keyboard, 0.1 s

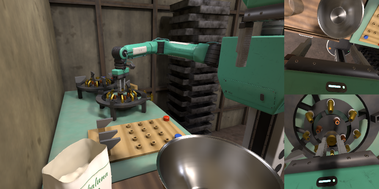R -125 279 937, 0 100 0, -46 0 -89, 27. L 227 42 283, 0 100 0, -40 0 92, 110. Base. Camera 420, 0 32 95, 100 0 0

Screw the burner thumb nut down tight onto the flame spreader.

R> e12 x27
